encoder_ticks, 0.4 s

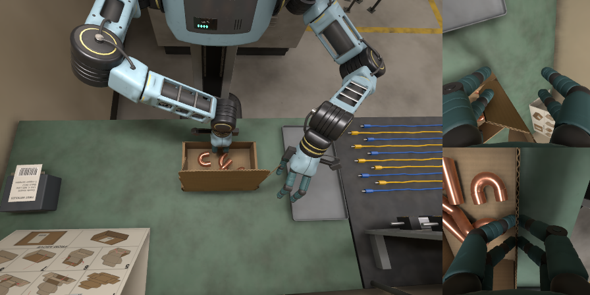R joints 102 11 -118 98 -80 64 81, 412 3 61, 0 0 -100, -100 0 0, 0, tips 19 -5 130, 19 7 131, -19 6 130, -19 -6 130. L joints 61 46 -51 104 -119 81 30, 581 177 191, 48 -21 -85, 82 -23 52, 68, tips 19 42 131, 19 -42 131, -19 -43 131, -19 42 131. Torso joints 719. Base. Camera 667 -48 795, -31 7 -95, 4 100 6
3213,2177,708,3162,1134,2774,2972,0,19,-5,130,19,7,131,-19,6,130,-19,-6,130,2738,2569,1470,3229,689,2975,2385,68,19,42,131,19,-42,131,-19,-43,131,-19,42,131,719,0,0,2048

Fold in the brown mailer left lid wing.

3213,2175,708,3161,1134,2774,2971,0,19,17,116,19,-27,106,-19,-27,105,-19,26,106,2719,2569,1486,3251,709,2975,2450,68,19,42,131,19,-42,131,-19,-42,132,-19,43,131,719,0,0,2048
